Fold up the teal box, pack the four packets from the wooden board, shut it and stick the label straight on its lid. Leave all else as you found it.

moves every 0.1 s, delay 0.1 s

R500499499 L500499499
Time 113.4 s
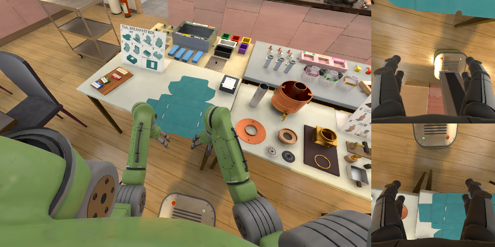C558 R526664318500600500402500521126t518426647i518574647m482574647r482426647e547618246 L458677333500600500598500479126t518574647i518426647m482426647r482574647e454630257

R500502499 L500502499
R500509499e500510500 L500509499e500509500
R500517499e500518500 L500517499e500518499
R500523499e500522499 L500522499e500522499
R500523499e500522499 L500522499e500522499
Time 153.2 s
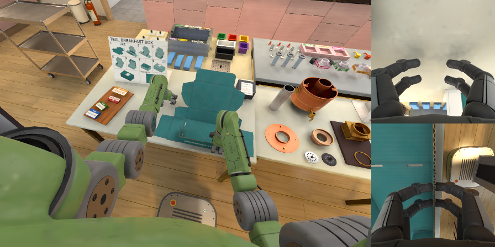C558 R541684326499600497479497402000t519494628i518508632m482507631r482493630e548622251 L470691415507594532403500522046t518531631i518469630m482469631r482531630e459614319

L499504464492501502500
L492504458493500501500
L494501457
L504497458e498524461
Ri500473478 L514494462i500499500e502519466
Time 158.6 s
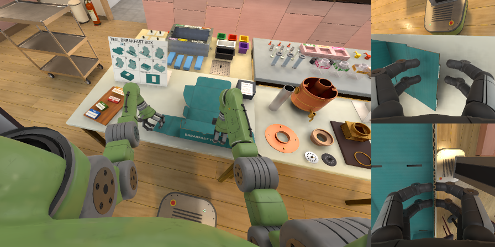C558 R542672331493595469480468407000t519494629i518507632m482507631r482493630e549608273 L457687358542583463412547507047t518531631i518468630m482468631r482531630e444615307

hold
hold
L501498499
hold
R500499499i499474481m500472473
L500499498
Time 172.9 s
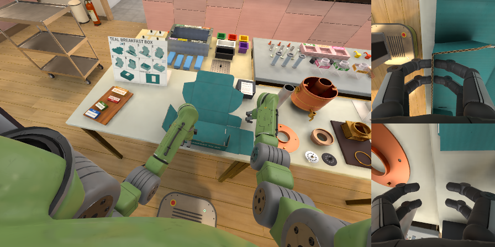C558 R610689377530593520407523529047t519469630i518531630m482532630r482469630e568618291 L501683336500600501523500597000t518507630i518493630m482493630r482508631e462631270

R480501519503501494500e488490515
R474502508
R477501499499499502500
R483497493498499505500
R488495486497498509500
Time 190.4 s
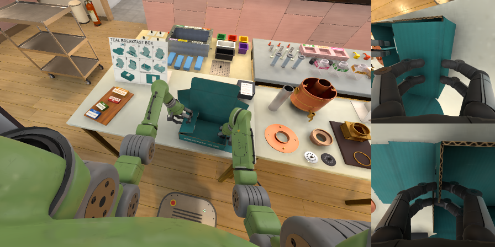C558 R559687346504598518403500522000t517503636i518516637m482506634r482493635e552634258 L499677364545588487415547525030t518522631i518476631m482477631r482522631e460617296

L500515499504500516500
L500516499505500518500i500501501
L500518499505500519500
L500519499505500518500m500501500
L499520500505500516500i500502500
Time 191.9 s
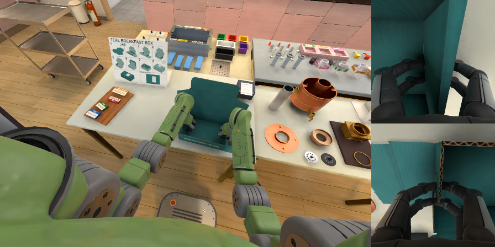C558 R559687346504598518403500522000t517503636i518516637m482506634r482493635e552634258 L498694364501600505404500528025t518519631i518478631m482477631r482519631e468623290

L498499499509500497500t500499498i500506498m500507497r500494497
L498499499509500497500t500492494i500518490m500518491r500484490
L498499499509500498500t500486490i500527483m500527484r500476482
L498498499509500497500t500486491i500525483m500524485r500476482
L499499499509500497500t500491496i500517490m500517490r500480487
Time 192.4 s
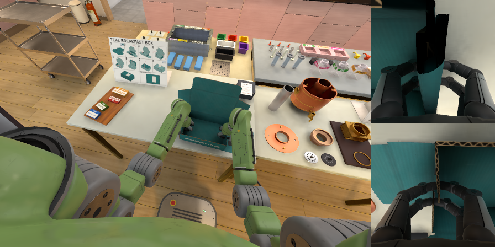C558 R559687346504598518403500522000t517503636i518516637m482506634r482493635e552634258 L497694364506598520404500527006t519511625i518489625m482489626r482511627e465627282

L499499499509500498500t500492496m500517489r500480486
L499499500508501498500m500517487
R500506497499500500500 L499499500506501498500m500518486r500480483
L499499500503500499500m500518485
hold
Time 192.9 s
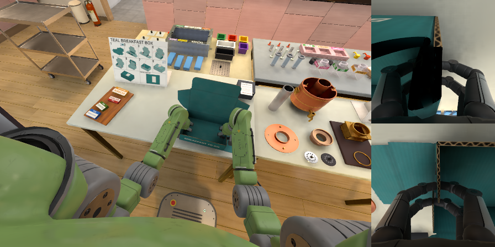C558 R559687346504598518403500522000t517503636i518516637m482506634r482493635e552634258 L496694364509595530404500528006t519510625i518488625m482489628r482510629e461630274

hold
L499502500504500499500t500496499i500513495m500514489r500484487
L499505500506500498500t500500501i500507498m500509493r500489491
L499507500507501498500t500502502i500503500m500505495r500493493
L500508500507501498500t500504503i500501501m500503496r500495495
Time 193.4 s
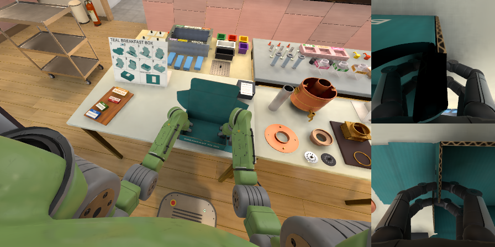C558 R559687346504598518403500522000t517503636i518516637m482506634r482493635e552634258 L496695365511593535404501528007t519511626i518488626m482489627r482510628e460632272

L499510499507500499500t500505503i500499502m500501498r500497496
R499506498 L499513498507500499500t500503501m500498501r500499499
L499514497t500502500i500498501m500497501r500501500
Li500497501m500497501
Lt500496500i500503501m500503501r500495500
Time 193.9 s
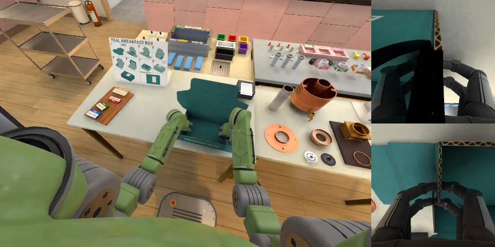C558 R559687346504598518403500522000t517503636i518516637m482506634r482493635e552634259 L496695366512591539404501528013t519515628i518487627m482487627r482511627e460632271

Li500503501r500495500
R500500501500500500500 L500500501500500500500r500496500
L500501501
Lm500502499
hold
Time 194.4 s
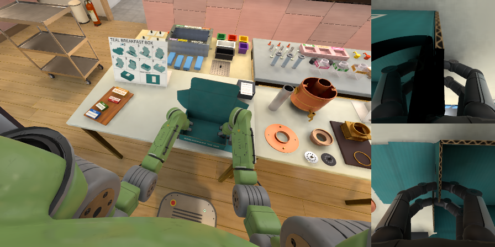C558 R559686346504598519403500523000t518503636i518516637m482506635r482493635e552634258 L496694366512592538404501528008t519511628i518488628m482488629r482510629e460632271

hold
L499505496502500500500
L499509495503500500500
L498513493504500500500
L498516492m500501499
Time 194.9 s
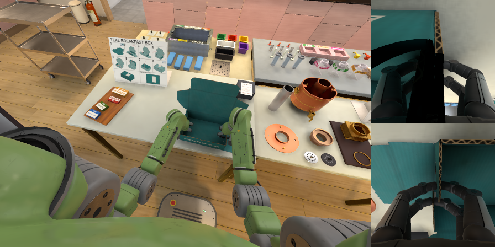C558 R559686346504598519403500522000t518503636i518516637m482507635r482493635e552634258 L496694366513591540404501528007t519511628i518488628m482488629r482510629e459632270

R500502499 L498517492503500501500
L497517492
Li500501501
hold
Lt500501501r500497499
L498518492504500500500i500500501r500498499
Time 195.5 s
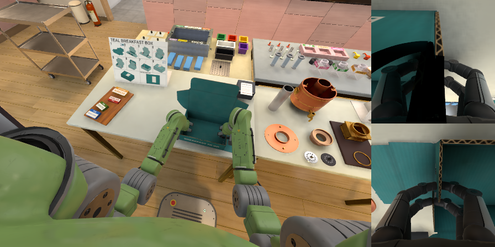C558 R559687346504598519403500522000t518503636i518516637m482507635r482493635e552634258 L496694366513590541404501528007t519511628i518488627m482488629r482511629e459633270

L498519492505500500500m500500501
L497521492505500500500i500499502r500498500
L497522492506500500500
Lt500501500r500498500
Lm500500499
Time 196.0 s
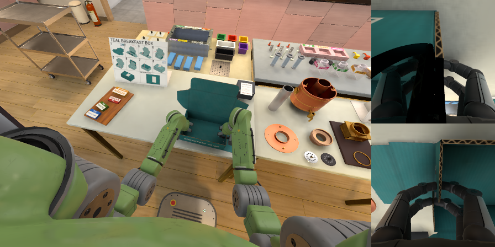C558 R559687346504598519403500522000t518503636i518516637m482507635r482493635e552634259 L496694367513590542404501529009t519513629i518488627m482488630r482511630e459633270

hold
hold
Li500499502
hold
hold
hold
hold
hold
Lm500499500
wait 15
R499501499t501500501i500488496m500491496r500510495 L498518493504500500500
Rt500500501i500494498m500496498r500505498 L498513495503500500500t500496498i500505499m500507497r500492496
R499500500t500500499i500500501m500499500r500501500 L499509496t500489494i500514493m500516491r500483489
Rt500501498i500502500m500501500r500499500 L499509496504500500500t500484489i500523485m500524483r500475481
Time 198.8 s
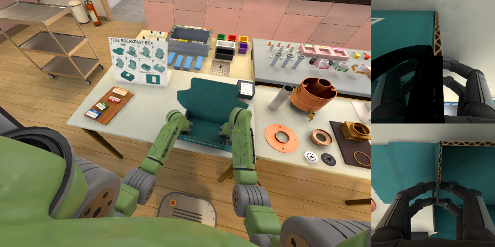C558 R559686346504598519403500523000t518500638i518515637m482507635r482492636e552634258 L496694366513590541404501528005t519510628i518489627m482489628r482511629e459633269

Rt500500498i500503499m500502499r500498499
Rt500499499i500503499m500502499r500498499
R500499499t500497499i500504499m500504499r500496499 L500500499500500500500
Rt500488497i500504497m500507498r500493498 Lr500475480
Rt501483497i500506495m500510497r500491497 L500500500i500522484
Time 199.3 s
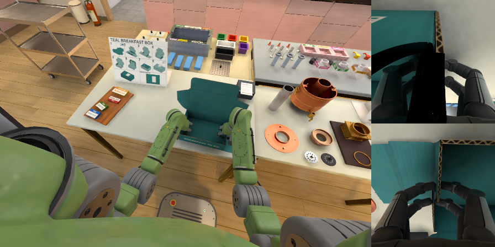C558 R559686346504598518403500522006t518498636i518520636m482510634r482489635e551634258 L497694366513591539404501528005t519510628i518489628m482490628r482511629e459632270

Rt501481496i500509495m500513497r500488497
Rt500482497i500513499m500515498r500485498
Rt500485499i500511503m500513499r500487499 L500501499502500500500
R500499500t500491500i500506501 L500502499503500500500
R500498500t500496500i500500498r500496499
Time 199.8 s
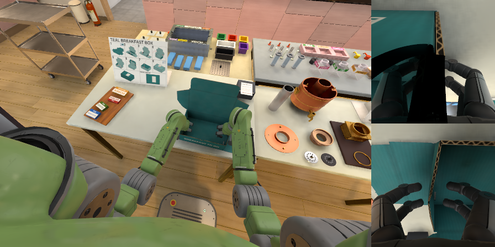C558 R559686346504598518403500522047t518470632i518533634m482529631r482471631e552634258 L497694366513590541404501528005t519510628i518489628m482490628r482511629e459632269

Ri500497497 L499503499
R500499499t500500499
R500499499t500500499i500499499
R499498499
Rt500500499
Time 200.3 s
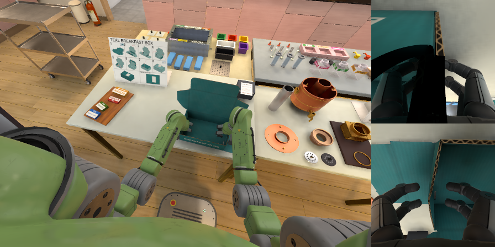C558 R559685346504598518403500522047t518468631i518531631m482531631r482469630e551633258 L496694366513590541404501529005t519510628i518489628m482490628r482511629e459632269

R499497500498501500500
R497493501494504501500
R497485501491504504500
R502474500491503508500
R512470495492501511500
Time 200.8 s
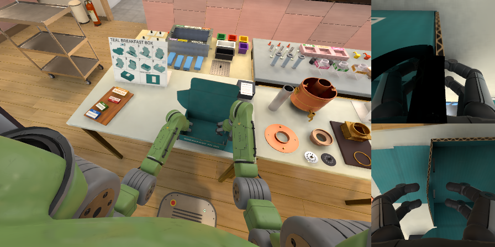C558 R558680346500600509404498527047t518469631i518531631m482531631r482469630e552631263 L496694366513590541404501529005t519510628i518489628m482490628r482511629e459632269

R525477486494500513500
R534487479496501514500
R538494474497501515500
R540497473497501514500
R539500473497501514500
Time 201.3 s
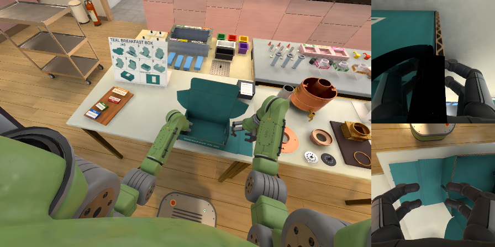C558 R576671334472596500408473530047t518468631i518531631m482531631r482469630e563623264 L496694366513590541404501529005t519510628i518489628m482490628r482511629e459632269

R535504477496501514500
R529513484494501514500
R523518491493502513500
R517520495494502511500
R510515497495501508500
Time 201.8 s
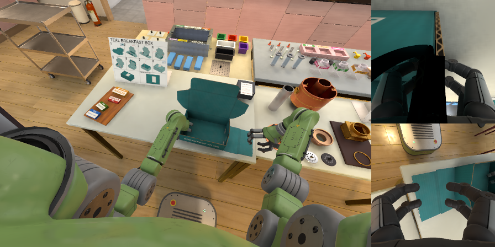C558 R589677327450586493418455535047t518468631i518531631m482531631r482469630e574620268 L496694366513590541404501529005t519510628i518489628m482490628r482511629e459633269

L499502499503500500500
R500500499
hold
hold
R499500500
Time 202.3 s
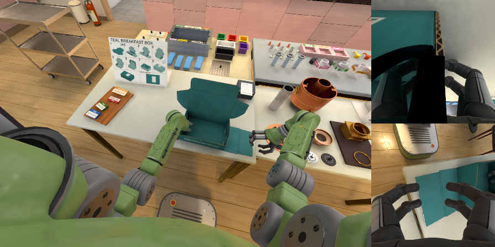C558 R591680326445583491421452537047t518468631i518531631m482531631r482469630e579619271 L496694366513590541404501529005t519510628i518489628m482490628r482511629e459633269

R499501500
R499506500 L500500500499500501500
R498512501 L500498501495500502500
R498514501499500500500 L500494502493500503500
R499514501 L500492501492500503500
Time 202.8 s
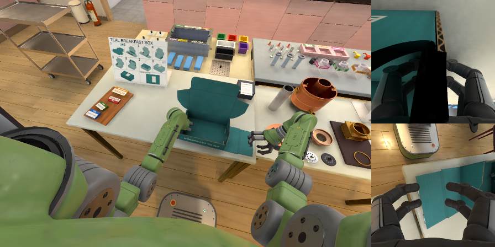C558 R591684327445583490420452537047t518468631i518531631m482531631r482469630e579620272 L496693366512593536404501529005t519510628i518489628m482490628r482511629e460632271

R499509500499500500500 L500491501491500503500
L500491502490500503500
L500492502490500503500
L500493502491500503500i501523483m501522484r501475481
L499495501
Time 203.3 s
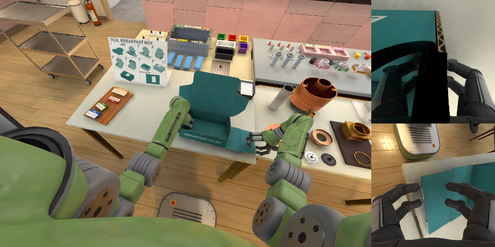C558 R591687327445583489421452538047t518468631i518531631m482531631r482469630e579621273 L497689366506598517404501528005t519510629i518489628m482490628r482511629e464625284

L499498499498500501500
hold
L499499499
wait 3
L498499499
hold
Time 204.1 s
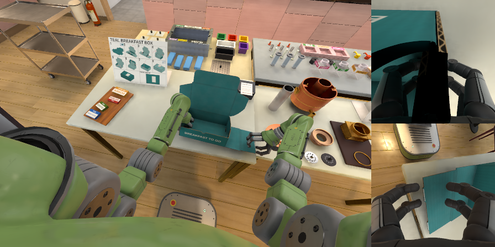C558 R591687327445583489421453538047t518468631i518531631m482531631r482469630e579621273 L496689366505599515404501528005t519510629i518489628m482490628r482511629e465625285

hold
hold
R493502499503500499500
R486504499505500499500
R481503501
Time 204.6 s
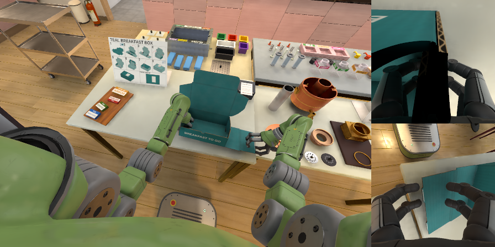C558 R589688327446584491420452536047t518468631i518531631m482531631r482469630e578622271 L496689366505599515404501528005t519510629i518489628m482490628r482511629e465625284

R480498504501500499500
R484488507
R490477508500500498500
R492466511499499496500
R491461511499498495500 Lt499486489i501523482m501522484r501475482
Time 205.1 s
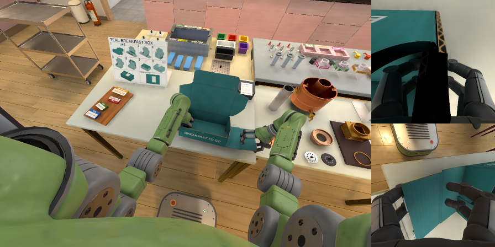C558 R581681330449585492419454536047t518468631i518531631m482531631r482468630e573624269 L496689366505599515404501528005t519510629i518489628m482490628r482511629e465625284

R486461511500498494500r500501500 L499500499502500500500
R480467509501498493500 L499502498505500499500
R477478502506499491500t500501500 L499507496511501498500
R476490495511499491500r500502500 L498511495516501496500
R474496491512499491500 L498512494518501496500
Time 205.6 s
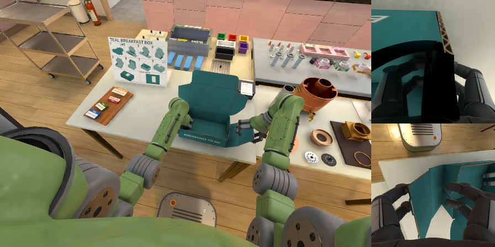C558 R572666334462592497412465531047t518468631i518531631m482531631r482468631e566619268 L496691366509596525404501528005t518510629i518489628m482490628r482511630e463627279

R472497492511499492500 L499510495516501497500
R467493500506500492500 L499506498510500498500
R462489509500500492500
R459491513498500494500
R458496513498500496500
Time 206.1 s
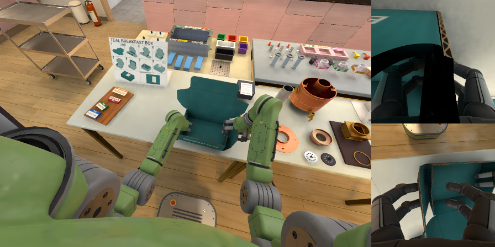C558 R555662336477597507407476527047t518468631i518531631m482531631r482468631e556626259 L496694366513590541404501528005t518510629i518489628m482489628r482510630e459633269

R460505511499500498500
R463514509
R470518507 L500502499
R479518505
R489512502
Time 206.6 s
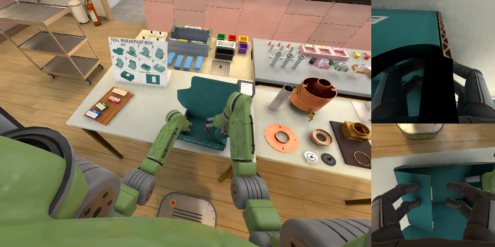C558 R535669341480598505406480527046t518469631i518531631m482531631r482468631e549630264 L496694366513590541404501528005t517510629i518489628m482489628r482510630e459632269

hold
Rr500502500
hold
R501499499t500501500i500497500m500497500r500504500
R505492497500500500500t500507500i500495500m500495500r500505500
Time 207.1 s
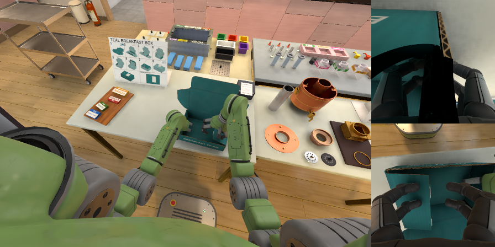C558 R535670341480598506406479527046t518469631i518531631m482531631r482469630e549630264 L496694366513590541404501528005t517510629i518489628m482489628r482510630e459632269

R511484494500501500500i500495500m500495500
R520481491i500495500m500495500r500505500
R529482489t500503500i500495500m500495500r500505500
R536488488t500499500
R538495488t500500499i500495498m500495498r500504499
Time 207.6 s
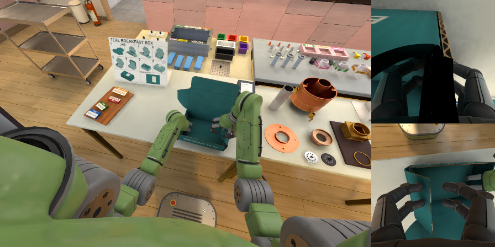C558 R548661336480598506406479528031t518476631i518523631m482523631r482477630e553626260 L496694366513590541404501528005t517510629i518489628m482489628r482510630e459632269

R538500489
R539504489t500503499i500495498m500495498r500505498
R540506490500500501500t500504499i500495498m500495498r500506498
R542505493501500504500t500505499i500495499m500495499r500506498
R545505498502500507500t500500501i500504502m500504502r500497502
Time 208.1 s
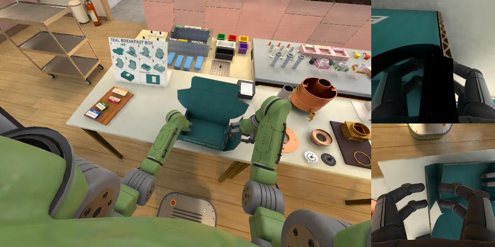C558 R567663332477597507407477528023t518479629i518517628m482517628r482482628e557626258 L496694366513590541404501528005t517510629i518489628m482489628r482510630e459632269

R548506501503500510500
R546510503504500512500 L500503499502500500500
R540517504504500512500
R523530505503500509500
R506540505503501506500
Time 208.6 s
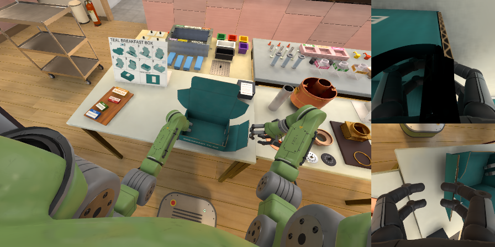C558 R590670333458590512414456526028t518478630i518522630m482522630r482478630e571625264 L496694366512590541404500528005t517510629i518489628m482489628r482510630e459632269

R498537505502501504500
R497526503501501502500
R497514501
hold
R499500500501500500500
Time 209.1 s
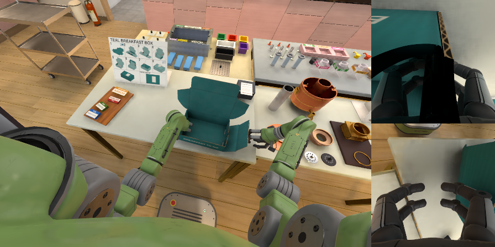C558 R590684335452587514417450525028t518478630i518522630m482522630r482478631e573630265 L496694366512590541404500528005t517510629i518489628m482489628r482510630e459632269

R499499500
hold
hold
hold
R489497501
R479494504
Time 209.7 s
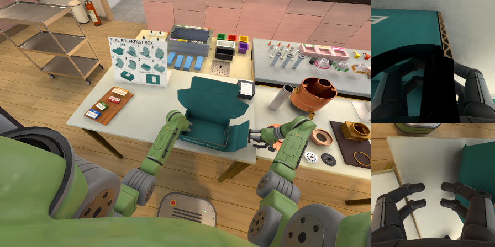C558 R588684336452586515417450525028t518478630i518522630m482522630r482478631e572630264 L496694366512590541404500528005t517510629i518489628m482489628r482510630e459632269

R473489507
R470485508
R469484508
R469485509500500500500
R468486509
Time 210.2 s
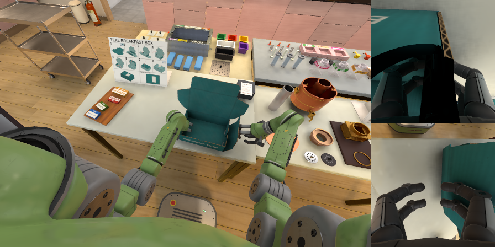C558 R573677340453587515417450525028t518478630i518522630m482522630r482478631e566631264 L496694366512590541404500528005t517510629i518489628m482489628r482510630e459632269

R468487509e490498501
R467489510e490498503
R468493509e491500503
R475502507e492503502
R484510504e495503500
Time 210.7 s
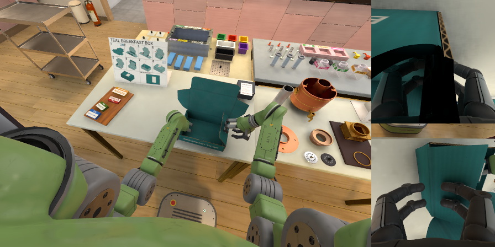C558 R556673345453587514417450525028t518478630i518522630m482522630r482478631e561631265 L496694366512590541404500528005t517510629i518489628m482489628r482510630e459632269

R492509501m500501501
Ri500502501
R499501499
Rm500503502
R499502499500500499500i500503502
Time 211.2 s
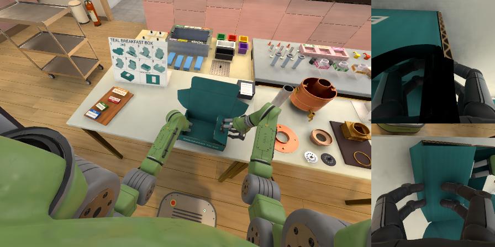C558 R554675346452587515417450525027t518478630i518521630m482521630r482478631e560632264 L496694366512591541404500528005t517510629i518489628m482489628r482510630e459632269

R498508499499500496500
R497515499498500493500m500503502
R497516498496500488500
R498515498495500484500
R499515499495500482500i500500501
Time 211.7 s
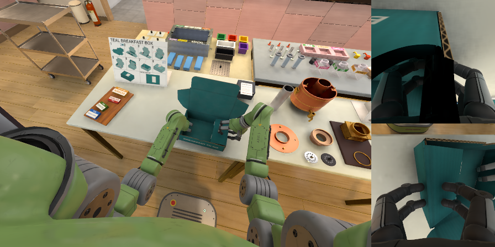C558 R554680346464593511411463527030t518477630i518524631m482524631r482478631e558632264 L496694366512591540404500528005t517510629i518489628m482489628r482510630e459632269

R499516499494500482500 L499502499t501486489i499523482m499522484r499476482
R500518499495500483500m500499501 Li499523482m499522484r499476482
R500521499496500485500i500498500m500499500 Li499523481m499522483r499476481
R500522499496500487500t500501501m500498500 Li499523481m499522483r499476481
R500520499497500490500 Li499523482m499522484r499476482
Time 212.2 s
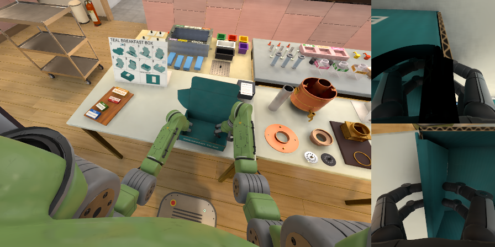C558 R555690345493600502405493529031t518477630i518524632m482525632r482478631e553632267 L496694366512591541404500529005t519510629i518489628m482489628r482510630e459632269

R500512499i500497499m500497499 Li499523482m499522484r499476482
R500504499500500498500 Li499523482m499522484r499476482
Li499523481m499522483r499476481
Rt500501499m500498499 Li499523481m499522483r499476481
Rt500502498i500495498m500495498r500504499 Li499523482m499522484r499476482
R501500499503500499500t500510495i500484492m500484492r500516493 Li499523482m499522484r499476482
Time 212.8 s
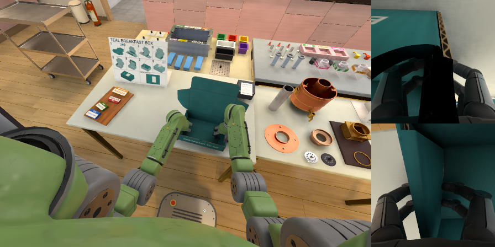C558 R555694345500600500404500529029t518478631i518522631m482523631r482478631e551633268 L496694366512591541404500529005t519510629i518489628m482489628r482510630e459632269

R502500498506500498500t500517491i500474485m500474485r500525485 Li499523482m499522484r499476482
R502499498508500498500t500518489i500472481m500472481r500528481 Li499523482m499522484r499476482
R501498498509500498500t500516491i500476485m500476484r500525483 Li499523482m499522484r499476482
R498497499509500497500t500514495i500484493m500484492r500523486 Li499523481m499522484r499475481
R498497500509500497500t500514495r500523485 Li499523481m499522484r499475481
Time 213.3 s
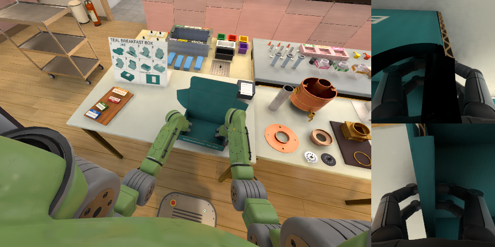C558 R556694345503599511404500529006t518486626i518509624m482509625r482487627e551636261 L496694366513590541404500529005t519510629i518490628m482490628r482510630e459632268

R499498499510500497500m500483490r500523484 Li499523481m499522484r499475481
R499498499510500497500t500513492i500483490m500483488r500523482 Li499523481m499522484r499475481
R500498499510499497500i500482489m500482486 Li499523481m499522484r499475481
R500498500509499498500 Li499523481m499522484r499475481
R500499500506500498500 Li499523481m499522484r499475481
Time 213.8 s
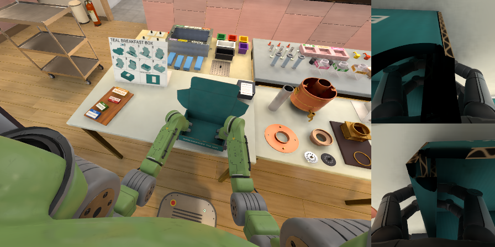C558 R557694345508596526404500529005t518489628i518510627m482509629r482488629e550639252 L496694366513590542404500529005t519510629i518489628m482489628r482510630e459633268

Ri500482488m500481484 Li499523481m499522484r499475481
Li499523481m499522484r499475481
Li499523481m499522484r499475481
Rt500510494i500483490m500482485r500521482 Li499523481m499522484r499475481
R500501499504500499500t500507497i500488495m500487490r500516487 Li499523481m499522484r499475481
R500505499506500498500t500503499i500494498m500492493r500511491 Li499523481m499522484r499475481
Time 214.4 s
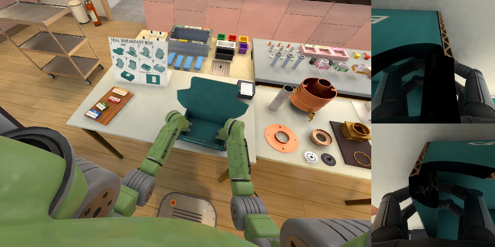C558 R557694345509595530404500529005t518489627i518510627m482509629r482489629e550639250 L496694366513590542404500529005t519510629i518489628m482489628r482510630e459633268

R500507499507499498500t500501501i500497500m500495496r500508493 Li499523481m499522484r499476482
R499509499507499498500t500499502i500499501m500497497r500506495 Li499523481m499522483r499476481
R499511498506500498500t500498502i500501502m500499498r500505496 Li499523481m499522483r499475481
R500513498506500498500i500503503m500500498r500504496 Li499523481m499522483r499475481
R500514497t500500499i500501501m500500499r500502499 Li499523481m499522483r499475481
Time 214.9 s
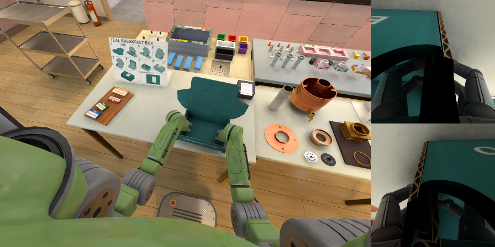C558 R557695346511592538404499529006t518487629i518509626m482510628r482488628e550641245 L496694366513590541404500529005t519510629i518489628m482489629r482510630e459633269

Rt500500499i500502502m500501500r500502499 Li499523481m499522483r499475481
Rr500501499 Li499523481m499522483r499475481
Ri500503503m500501501r500501500 L501502500i499523481m499522483r499475481
R500512496i500502502r500502499 Lt500487490i499521483m499521485r499477483
R499505496502500499500t500503498i500499500m500496498r500506497 L499499498t500490493i499518487m499517489r499481487
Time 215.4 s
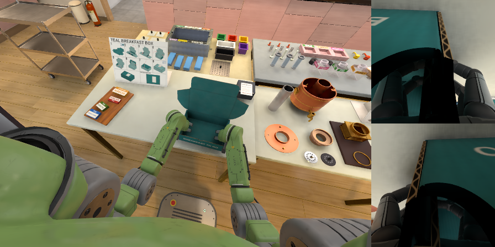C558 R557695346511591539404499529007t518486629i518509626m482511628r482486628e550641245 L496694366512591541404500529005t519510629i518489628m482489629r482510630e459632270

R498497495501500500500t500504498i500497500m500495497r500508496 L496495494502500500500t500492494i499515489m499514491r498484489
R495494487502498499500t500507498i500493498m500491496r500511496 L492493482502498500500t500493495i499514490m498512493r498485491
R490494476502496499500i500491497m500492497 L488494468501497500500t500494496i499512491m498510494r498487492
R488495469502496499500 L486495461501496500500t500495496i499511492m498509495r498488493
R489495470502496499500m500491496 L487496462501496500500i499510492m498508495r498489493
